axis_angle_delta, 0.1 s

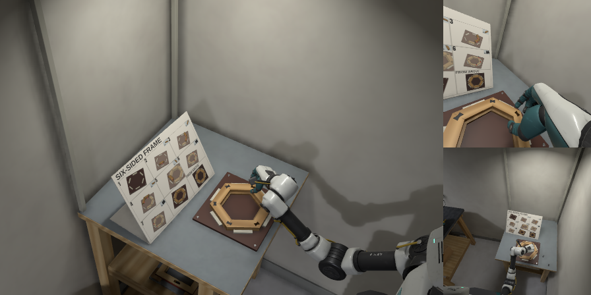R 619 -356 126, 37 -3 -93, 48 -85 21, 18, tips 15 24 124, 15 70 126, 7 43 74, -10 40 66, -21 40 59. Base. Camera 318 718 1390, 27 -66 -70, -89 -44 7

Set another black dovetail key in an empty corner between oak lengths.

position: 0.0 -2.8 -0.2; rotation: 0.18 -0.27 -0.95 10.3; gripper: 1.8; thumb: 0.0 0.0 0.0; index: 0.0 0.0 0.0; middle: 0.0 0.0 0.0; ring: 0.0 0.0 0.0; little: 0.0 0.0 0.0
